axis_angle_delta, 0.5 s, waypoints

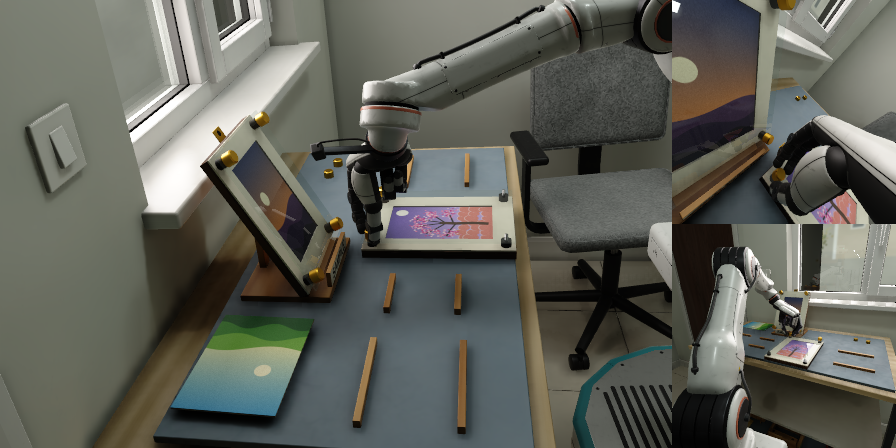R 727 66 68, 0 2 -100, 25 -97 -2, 21, tips 22 45 177, 35 87 178, 8 88 178, -15 61 80, -32 59 73. Base. Camera 648 1109 632, 12 -88 -47, -99 -8 -10

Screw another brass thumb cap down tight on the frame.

position: -0.1 0.0 -0.2; rotation: -0.02 0.01 1.00 6.7; gripper: 2.7; thumb: -0.1 0.0 0.0; index: -0.1 0.6 0.0; middle: 0.1 0.2 0.0; ring: 0.0 -0.3 1.3; little: 0.1 -0.3 1.1
base: 0.0 0.0 0.0
